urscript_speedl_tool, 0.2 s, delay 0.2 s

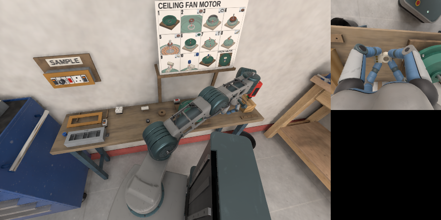R 381 619 564, -8 100 1, -86 -7 51, 30, tips 0 -28 158, 21 0 155, 0 21 156, -30 0 157. Base. Head -78 48. Camera 701, 0 74 67, 100 0 0

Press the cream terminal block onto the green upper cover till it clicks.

speedl(in_tool([0.068, 0.106, -0.051, -0.23, -0.48, 1.01]), a=5)
rq_move(230)
set_thumb([0.000, 0.014, -0.006])
set_index([-0.014, 0.000, -0.009])
set_middle([0.000, -0.019, -0.010])
set_ring([0.015, 0.000, -0.010])
set_base([0.000, 0.000, 0.00])
set_head([0.00, 0.00])
